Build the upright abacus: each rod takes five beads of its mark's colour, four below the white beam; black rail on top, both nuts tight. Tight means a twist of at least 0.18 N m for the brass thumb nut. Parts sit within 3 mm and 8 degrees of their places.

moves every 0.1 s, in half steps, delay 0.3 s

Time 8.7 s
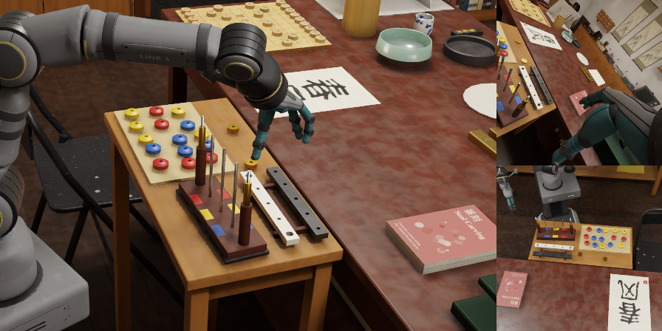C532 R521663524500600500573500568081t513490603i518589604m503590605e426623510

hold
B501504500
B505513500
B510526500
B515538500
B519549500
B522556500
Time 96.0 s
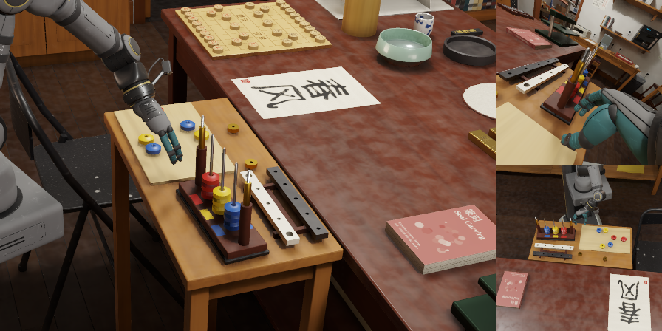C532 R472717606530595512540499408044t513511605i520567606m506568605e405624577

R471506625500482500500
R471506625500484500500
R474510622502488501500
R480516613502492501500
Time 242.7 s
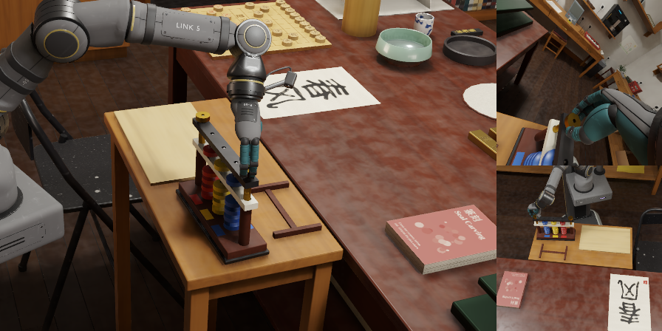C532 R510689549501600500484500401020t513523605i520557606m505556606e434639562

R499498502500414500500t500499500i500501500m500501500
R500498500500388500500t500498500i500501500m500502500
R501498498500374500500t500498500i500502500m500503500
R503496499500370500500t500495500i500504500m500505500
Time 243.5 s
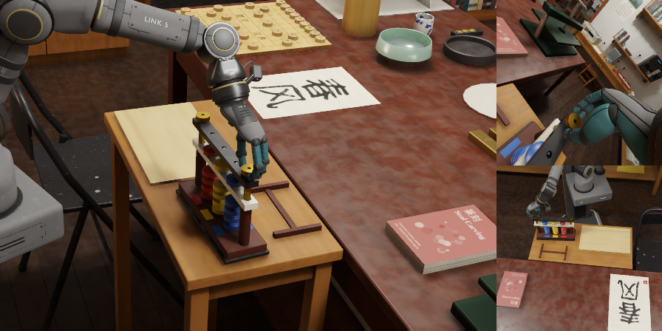C532 R510689549500600500560500420030t513519605i520562606m505561606e418628559

R503498497502378501500
R503498497503376499500
R501498498503372499500
R503498499504370499500e545578376
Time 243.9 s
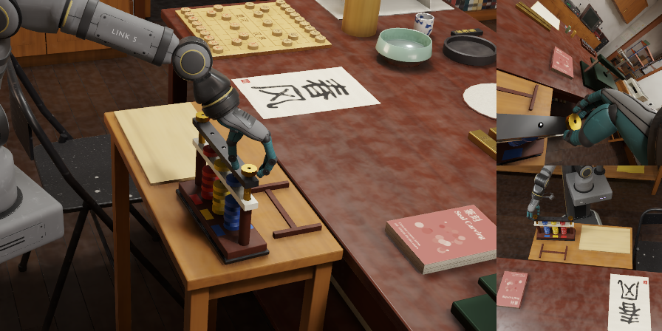C532 R510689549499600499599501485033t513517605i520562606m505562606e408625554

R500500500504368501500
R501502498504370501500
R500504500504384501500
R502504501503404503500
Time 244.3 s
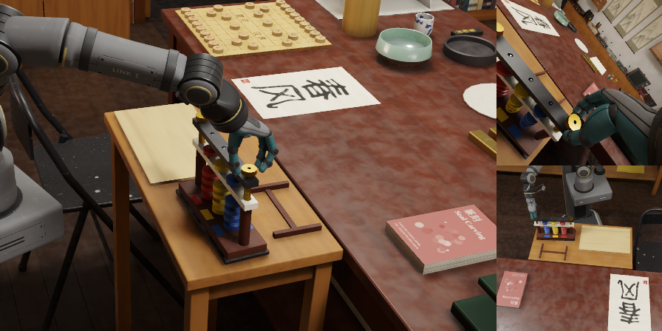C532 R510689549500600498581501559033t513517605i520562606m505562606e412632536

R499502502501436503500
hold
hold
hold
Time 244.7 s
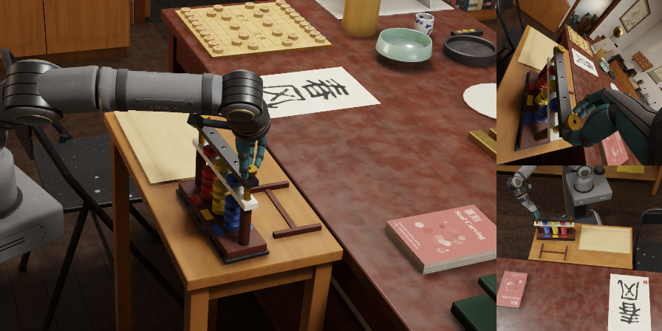C532 R511689548501600499526500597033t513517605i520562606m505562606e427648527

hold
R500502500t500503500i500497500m500497500
R500502500501502503500t500506500i500493500m500494500
hold
R502500501501506503500t500505500i500495500m500495500
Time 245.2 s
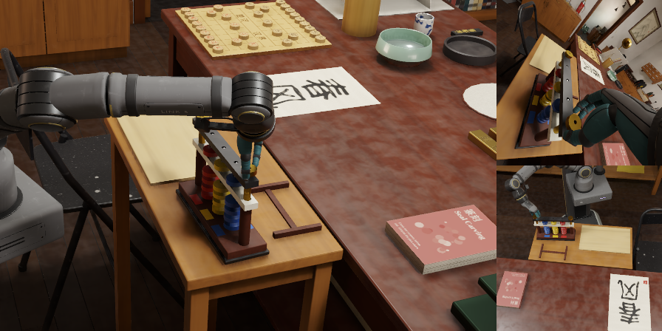C532 R510689548500600499518500598032t513517605i520562606m505562606e431652529

R502500501500518500500t500505499i499497499m500497499
R500500500500536500500t501513496i499494497m500495497
R498500499498560499500t501518494i499492497m500493496
R500500500500580500500t501516495
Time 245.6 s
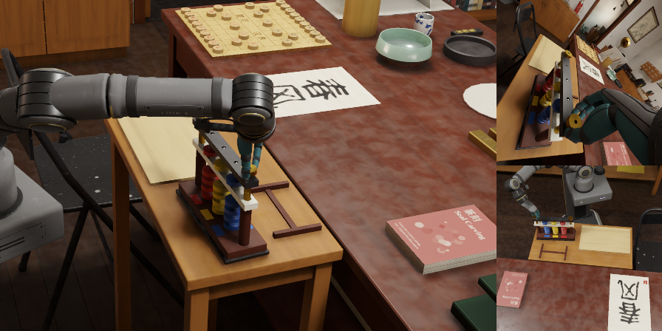C532 R510690548499600500520500598023t513521605i520556606m505557606e431652529

R500498500500592500500t502517495i498491498m500492497
R502498501501596498500e427428535
R502496501498596499500t501511497i499494498m500494498
R502494501498596499500i499494498
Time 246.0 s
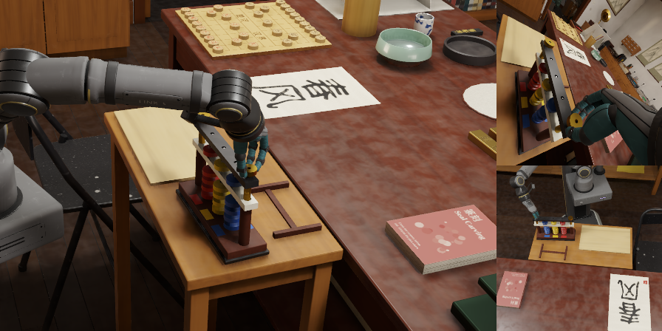C532 R510690548499600500555501584021t513523604i521556605m505557605e423644527

R502494501498596499500
R502494501500596500500
R504494501501596498500
R504494499501596498500t502513496i499493498m499493498
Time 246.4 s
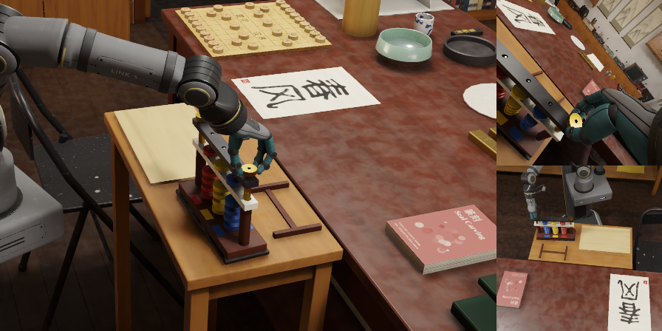C532 R510690548499600500592501539021t513523604i520556605m506557605e411632536

R504494499498596499500t502516495i499492498m499492497
R503496499498598499500t502518494i498492498
R502496501498598499500i498492498
R500498500498598499500t502519494i498491498m500492497e542514514
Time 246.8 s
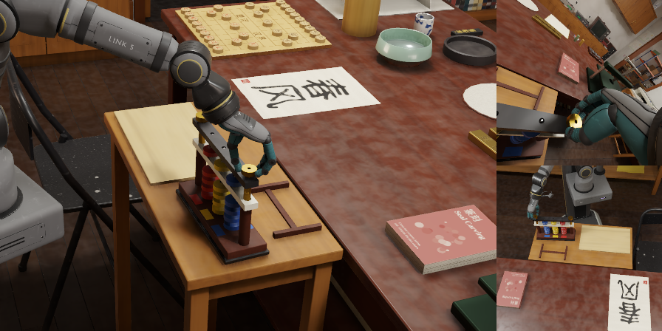C532 R510690549499600501598501481021t513522604i520555605m505556605e408625552

R500498500498598499500t502516496i499492498m500493498
R500498500498598499500t501514496i499493498m500494498
R499500502498598499500t501515496m500493498
R499500502498596499500t501512497i499494498m500495498
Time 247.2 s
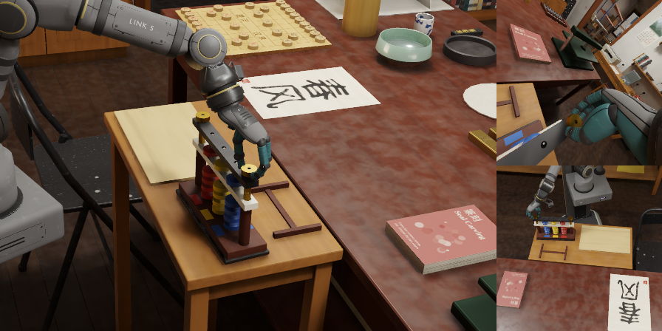C532 R511690549499600500571501429020t513523604i520555605m505556605e413626558

R497500501500596500500t502511497i499495498
R497500501500594500500
R499500502499580502500t502510497i499495499
R500500500499556502500t501508498i499496499m500496499
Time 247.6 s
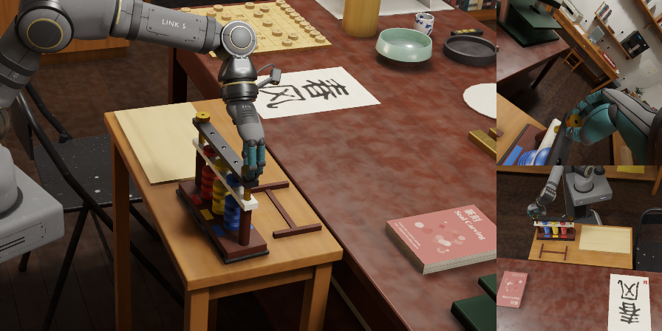C532 R511690549500600500518500402021t513522604i521555605m505556605e425632560

R499498502500508500500t500503500i500498500m500499500
R497498501500460500500t500499500i500500499m500501500e465466486
R497498501500416500500t500499500i500501500m500501500
R497498501500388500500t500498500i500502500m500502500
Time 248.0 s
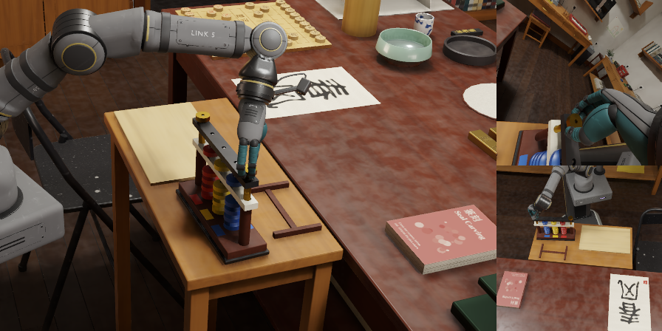C532 R511690549499600500473500404021t513522604i521556605m506557605e437643563

R498496499500374500500t499498500i500502500m500502500
R500496500500370500500t500496500i500503500m500504500
R501496498502370501500m500503500
R503496499503370499500t500498500
